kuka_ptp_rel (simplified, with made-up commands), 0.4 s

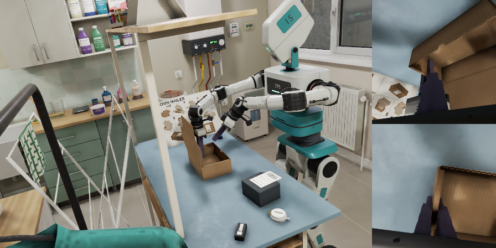R joints 81 19 -83 63 80 -89 46, 577 -131 25, 0 0 -100, 4 100 0, 9. L joints 103 26 -105 109 67 -47 62, 518 -46 138, 46 -46 -76, 59 80 -12, 0. Torso joints 392. Base. Camera 1037 1250 773, -26 -90 -36, -93 33 -15

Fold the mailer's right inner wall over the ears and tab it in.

R: PTP_REL {A1 0.73, A2 -5.30, A3 0.11, A4 -9.27, A5 0.08, A6 0.37, A7 -6.07}
R: GRIP(26.0)
L: PTP_REL {A1 7.22, A2 8.52, A3 -1.60, A4 -5.56, A5 20.49, A6 -11.96, A7 -20.70}
L: GRIP(26.0)
